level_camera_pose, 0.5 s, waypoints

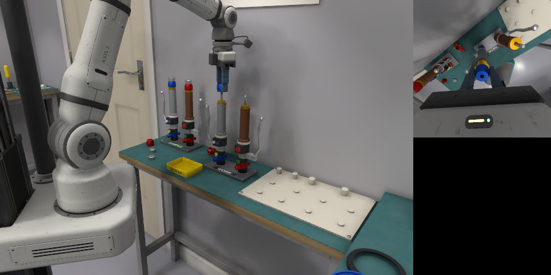R 53 203 1043, -1 100 0, 33 0 -94, 33. Camera 499, 0 35 94, 100 0 0
R513551511499600500533500406033

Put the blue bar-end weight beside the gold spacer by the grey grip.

R513553511499600500533500406023
